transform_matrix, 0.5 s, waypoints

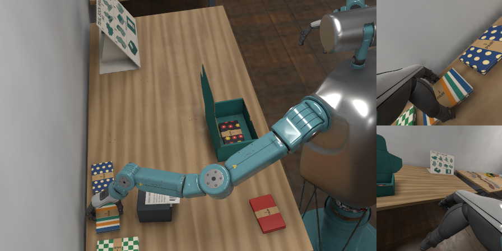R 460 -251 970, -11 41 -91, 97 26 0, 91, tips 15 -6 125, 21 100 126, 4 100 126. L 434 776 794, 0 0 -100, -50 -87 0, 75, tips 15 -2 125, 21 -92 125, 4 -93 125. Base. Camera -519 1044 2119, 59 -39 -71, -61 -79 -7
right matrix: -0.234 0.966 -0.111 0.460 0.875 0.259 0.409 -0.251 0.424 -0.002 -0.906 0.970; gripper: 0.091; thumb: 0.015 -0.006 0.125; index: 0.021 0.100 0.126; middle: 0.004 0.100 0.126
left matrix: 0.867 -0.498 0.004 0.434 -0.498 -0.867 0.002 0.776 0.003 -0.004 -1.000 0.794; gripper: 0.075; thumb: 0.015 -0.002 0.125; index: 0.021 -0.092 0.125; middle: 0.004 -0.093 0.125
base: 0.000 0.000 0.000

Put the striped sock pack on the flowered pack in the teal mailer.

right thumb: 0.016 -0.006 0.125; index: 0.021 0.101 0.126
left matrix: 0.867 -0.498 0.004 0.434 -0.498 -0.867 0.001 0.776 0.003 -0.003 -1.000 0.830; gripper: 0.061; thumb: 0.016 -0.017 0.125; index: 0.020 -0.081 0.126; middle: 0.004 -0.087 0.125
